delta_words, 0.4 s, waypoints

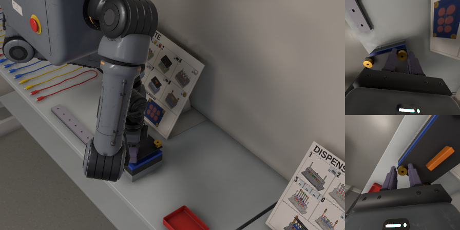R -71 1268 1309, 0 100 0, 5 0 100, 32. L -87 1268 1487, -1 100 -1, 97 1 23, 32. Base. Camera 1381, 3 64 77, 100 -4 0

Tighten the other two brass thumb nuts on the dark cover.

R right 1 up 1 ccw 52 L left 1 ccw 52 B500500500
